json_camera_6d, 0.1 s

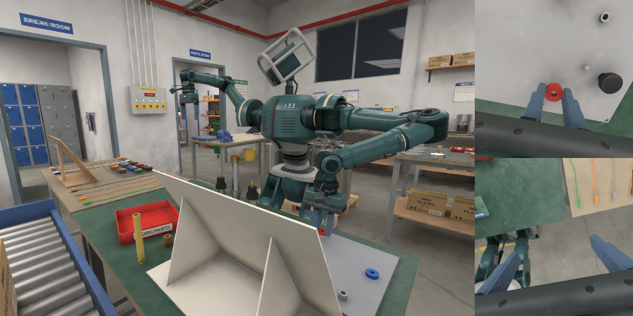R -250 -214 1199, 2 98 20, -72 -13 68, 110. L 259 217 691, 1 98 21, -72 -14 68, 26. Base. Camera 395, -2 -98 -20
{"right": {"position": [-0.250, -0.214, 1.199], "rotation": [-0.697, 0.158, -0.700, -0.717, -0.132, 0.684], "gripper": 0.110}, "left": {"position": [0.259, 0.217, 0.691], "rotation": [-0.695, 0.157, -0.702, -0.719, -0.135, 0.682], "gripper": 0.026}, "base": [0.000, 0.000, 0.000]}

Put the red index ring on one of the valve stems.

{"right": {"position": [-0.250, -0.214, 1.199], "rotation": [-0.696, 0.158, -0.700, -0.718, -0.132, 0.684], "gripper": 0.110}, "left": {"position": [0.226, 0.182, 0.707], "rotation": [-0.696, 0.158, -0.700, -0.718, -0.136, 0.683], "gripper": 0.022}, "base": [0.000, 0.000, 0.000]}
